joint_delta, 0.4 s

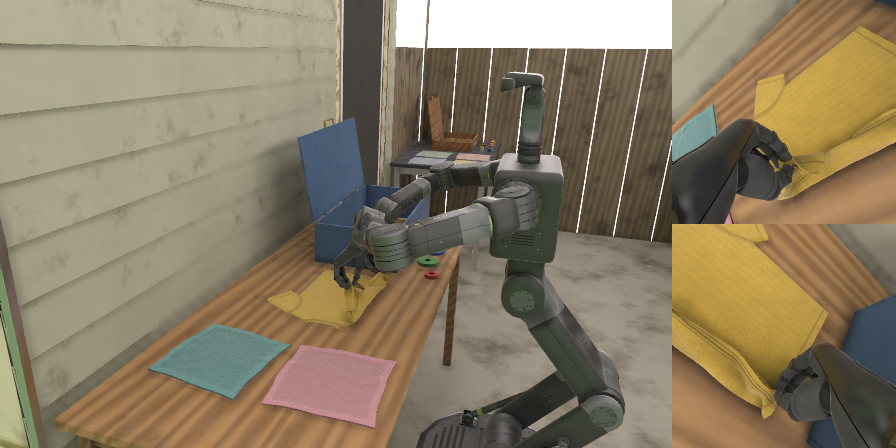R joints 77 35 -97 97 63 -70 67, 456 -124 833, -38 0 -92, 92 1 -38, 0, tips 15 45 122, 21 57 125, 4 53 124, -12 51 122, -27 53 109. L joints 77 38 -89 105 56 -77 71, 465 127 886, -25 0 -97, -97 -1 25, 2, tips 16 -46 121, 21 -62 124, 4 -63 124, -12 -61 121, -27 -63 109. Torso joints 319. Base. Camera -1 1545 1572, 33 -89 -31, -94 -35 1

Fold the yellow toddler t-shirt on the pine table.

R497468511418562492434501t501507498i499492497m500500499r500501500l500501500 L486452504367546529417498t500498499i500503499m500500500r500499500l500500500 B500500500
